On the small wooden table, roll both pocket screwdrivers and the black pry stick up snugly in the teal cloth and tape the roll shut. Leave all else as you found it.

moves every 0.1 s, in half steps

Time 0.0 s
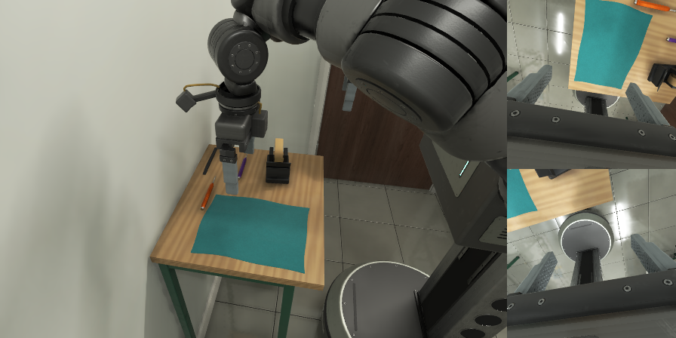C539 R561584426500600500522500597110e579515485 L494586355500600500523500597110e534516307

hold
R500496500 L500496500
R500484500e500484500 L500484500e500484500
R500468500e500468500 L500468500e500468500
R500454500e500454500 L502452499e500454500
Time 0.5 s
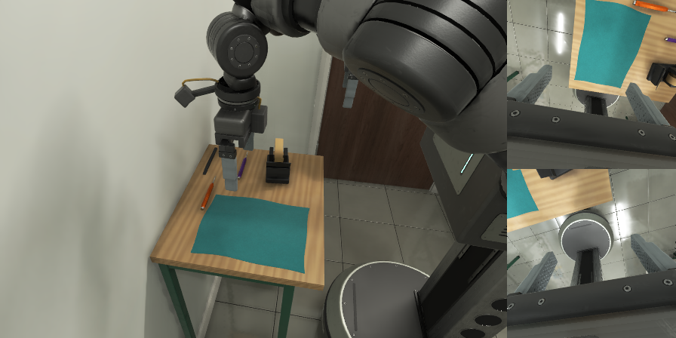C539 R561581426500600500522500597110e580512485 L494583355500600500523500597110e534513307

R502444499e504450499 L502444499e503450503
R502446499e504450499 L500446500e503450503
R500450500e502452499 L500450500e501452502
R500454500e500454500 L500454500e500454500
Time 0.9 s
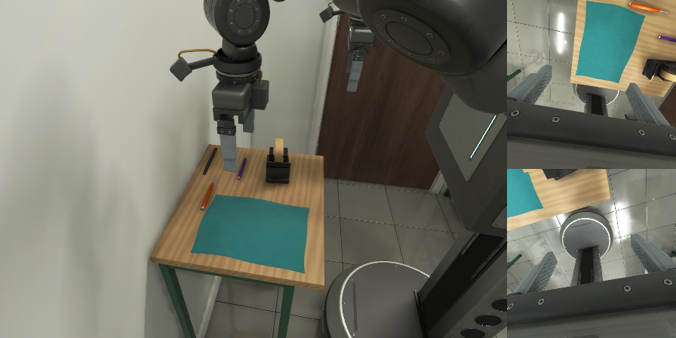C539 R561571426500600500522500597110e580502485 L495572355500600500523500597110e534503308

R500454500e500456500 L500456500e500456500
R502458499e500458500 L500458500e500458500
R500460500e498458501 L500458500e500458500
R500458500e498456501 L500458500e500456500
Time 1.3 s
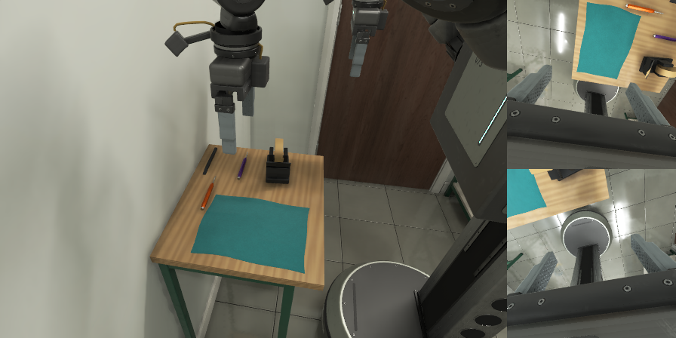C539 R561562426500600500522500597110e580494485 L494564355500600500523500597110e535494308

R500460500e498458501 L500460500e497458499
R500468500e494462502 L500468500e494462496
R500484500 L500482500
hold
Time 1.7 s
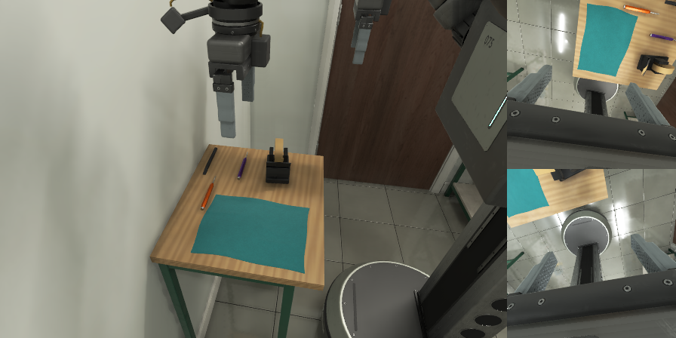C539 R561555426500600500522500597110e579486485 L494557355500600500523500597110e534487307

hold
hold
hold
hold
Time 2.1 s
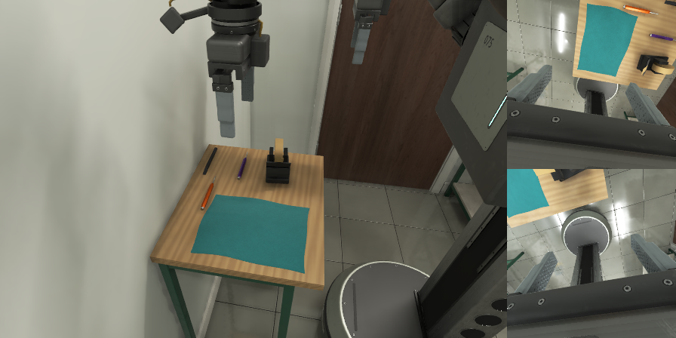C539 R561556426500600500522500597110e579487485 L494557355500600500523500597110e534487307

L502500499 B504500508
B512500525
L497502497 B521501543
L492504494 B526501553
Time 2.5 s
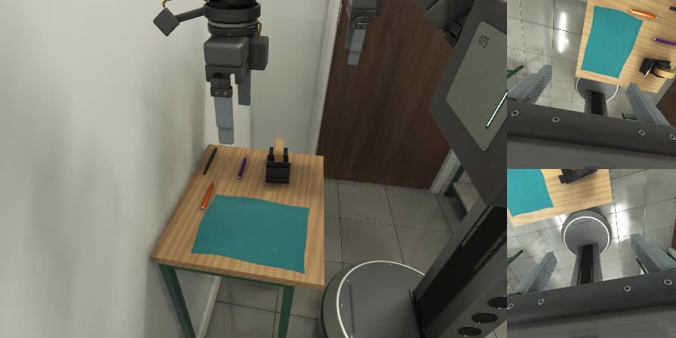C539 R555555422499600500516501599110e568487482 L493557347499600500517501599110e534487302

B525501551
R499500496 B519501539
B510500521
hold
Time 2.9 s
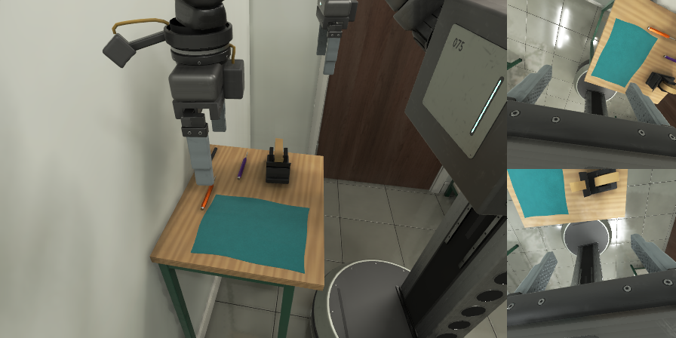C539 R540556412500600500505500600110e548487474 L486558330500600500505500600110e535487291

R509496507 L509494507
hold
hold
hold
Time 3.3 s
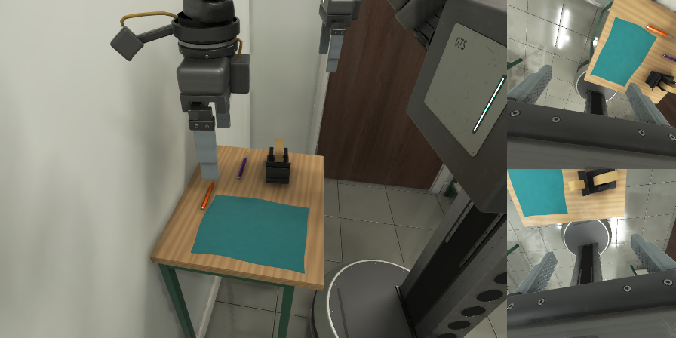C539 R541555413500600500505500600110e549487474 L488557332500600500505500600110e535487291

hold
hold
hold
hold
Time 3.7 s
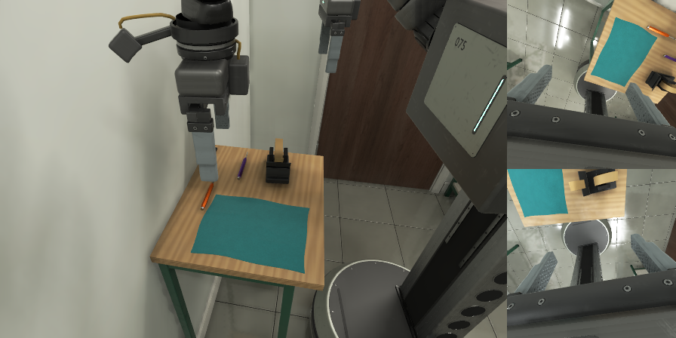C539 R541555413500600500505500600110e549487474 L488557331500600500505500600110e534487291

hold
R490510501500528500489e511488502 L501522496500526500487e507492495
R481522507500556500474e523476505 L504542494500554500469e513486493
R472532512500582500500e530468502 L510560492500576500500e508496487
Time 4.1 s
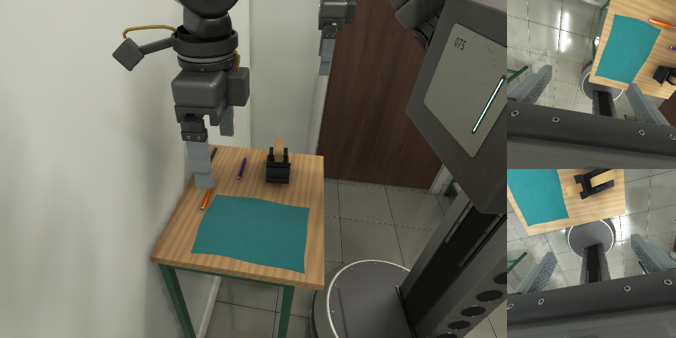C539 R539558413500600500523500597106e551484475 L488561331500600500522500597109e536486291

R469536513500592500463e523478498 L509568490500586500460e497510480
R464538513500600500500e502500499 L509576488500592500466e490522478
R464538513500600500477e488512502 L507576489502594499462
R462538513501600502500e482520502 L507576491502596499500e479538476
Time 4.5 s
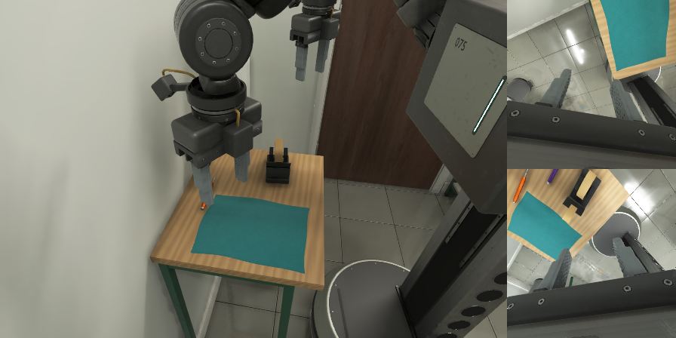C539 R533564415500600500573500569062e552483474 L490574329500600500569500572058e534489287

R465538515501600502486e480524503 L507574491500596500473e475544477
R467540514501600502500e476530504 L509574490500594500500e475552477
R465538515501602502500e477532506 L507570491501590502486e479544482
R464538513501602502500e480524503 L506562492501578502500e482538485
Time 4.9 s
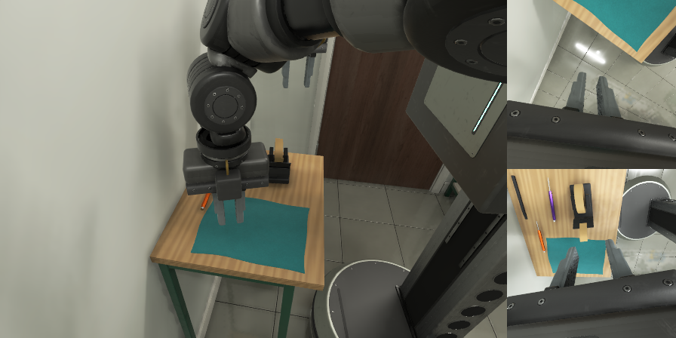C539 R526572418500600500600500507041e547489475 L491589327501600500599499515017e529498283

R464538513500600500500e487512498 L506548494500560500500e485536486
R467538514500600500500e486516496 L505526496500534500500e490526489
R467538514501600502500e482526502
R467540514501600502500e478534504
